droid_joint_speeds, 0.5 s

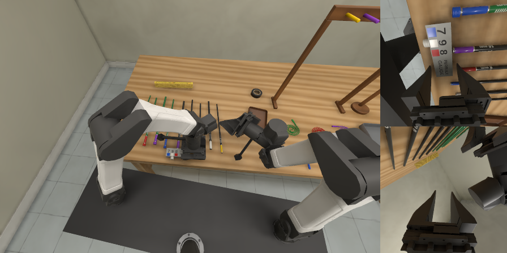R joints 18 16 151 -73 53 35, 402 -61 942, 58 82 -5, -64 49 60, 36. L joints 46 24 112 42 87 -37, 291 88 820, -1 -6 -100, 99 13 -2, 60. Camera 22 13 1492, 52 10 -85, 18 -98 0

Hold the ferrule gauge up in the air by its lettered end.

[0.00, 0.00, 0.00, 0.00, 0.00, 0.00, 0.53, 0.00, 0.01, 0.00, -0.02, 0.00, 0.01, 0.61]
